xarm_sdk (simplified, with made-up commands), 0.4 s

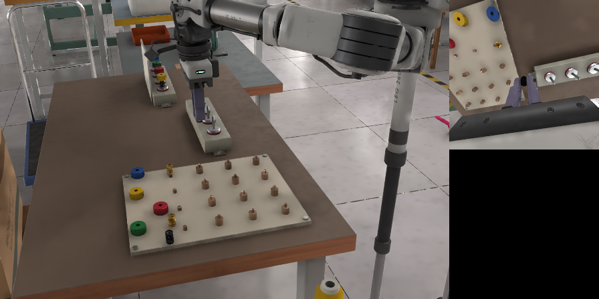R 681 -39 107, 0 1 -100, -3 -100 -1, 13. Base. Camera 862 936 527, -21 -86 -46, -97 25 -4
arm.set_servo_cartesian([681.1, -39.0, 106.9, -179.7, 0.1, -1.7])
arm.set_gripper_position(97)
base.move(0.0, 0.0, 0.0)

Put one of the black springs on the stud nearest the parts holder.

arm.set_servo_cartesian([642.5, -97.4, 104.2, -179.9, 0.4, -1.7])
arm.set_gripper_position(67)
